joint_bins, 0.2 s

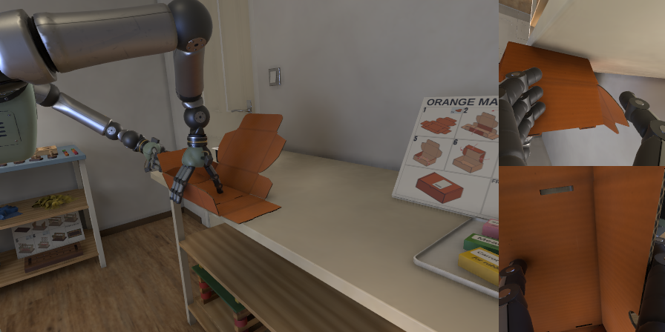R joints 102 12 -120 94 -63 16 -10, 496 -48 25, -10 0 -99, -99 -1 10, 126, tips 0 -76 145, 23 74 147, 0 74 147, -23 74 147. L joints 79 76 -117 104 3 28 -23, 542 242 67, 44 -82 -37, 87 49 -7, 91, tips 0 55 145, 23 -54 147, 0 -54 147, -23 -53 147. Torso joints 704. Base. Camera 127 -892 326, 54 81 -24, 82 -57 -7

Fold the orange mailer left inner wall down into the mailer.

128 128 128 128 128 128 128 237 128 128 128 128 128 128 128 128 128 128 128 128 132 111 128 112 126 147 154 184 128 128 128 128 128 128 128 128 128 128 128 128 127 128 128 128
